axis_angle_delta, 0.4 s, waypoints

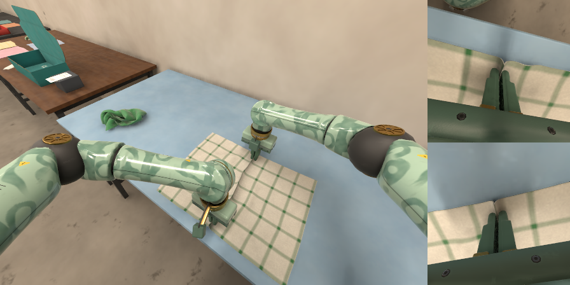R 613 -161 14, 1 -1 -100, -57 -82 0, 2. L 370 -1 14, 0 0 -100, 58 82 0, 2. Base. Head 0 45. Camera 159 0 544, 71 0 -71, 0 -100 0

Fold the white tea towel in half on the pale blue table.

right position: -0.2 -0.4 2.8; rotation: 0.30 0.60 0.75 1.4; gripper: 0.1
left position: 0.3 0.4 2.9; rotation: 0.58 -0.20 0.79 2.3; gripper: 0.1
base: 0.0 0.0 0.0
